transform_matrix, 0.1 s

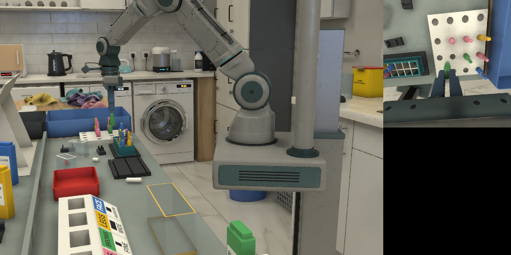R 575 -199 135, 0 -1 -100, 40 -92 1, 8. Base. Camera 110 1258 381, 11 -97 -21, -99 -11 -1
matrix: 0.916 0.402 0.000 0.575 0.402 -0.915 -0.010 -0.199 -0.004 0.009 -1.000 0.135; gripper: 0.008
base: 0.000 0.000 0.000

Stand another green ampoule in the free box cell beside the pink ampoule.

matrix: 0.915 0.402 -0.002 0.547 0.402 -0.915 -0.010 -0.157 -0.006 0.008 -1.000 0.138; gripper: 0.006
